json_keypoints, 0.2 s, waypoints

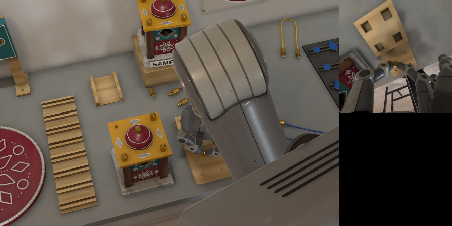R 416 -58 876, -4 -4 -100, -69 -72 5, 6, tips 0 -16 176, 30 113 166, 0 13 177, -30 111 168. Base. Camera -81 334 1931, 50 -29 -82, -49 -87 1
{"arm": {"points": [420.7, -53.5, 995.8, 425.3, -48.5, 875.3, 407.4, -67.2, 876.6], "thumb": [0.0, -16.2, 175.5], "index": [30.3, 113.4, 165.9], "middle": [0.0, 13.0, 176.9], "ring": [-30.3, 110.9, 168.3]}, "base": [0.0, 0.0, 0.000]}

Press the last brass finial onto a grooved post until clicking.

{"arm": {"points": [430.4, -41.1, 1047.1, 432.9, -38.0, 926.8, 420.2, -53.3, 927.8], "thumb": [0.0, -3.8, 170.6], "index": [30.3, 105.4, 170.9], "middle": [0.0, -0.9, 171.4], "ring": [-30.3, 108.6, 169.8]}, "base": [0.1, 0.0, 0.000]}
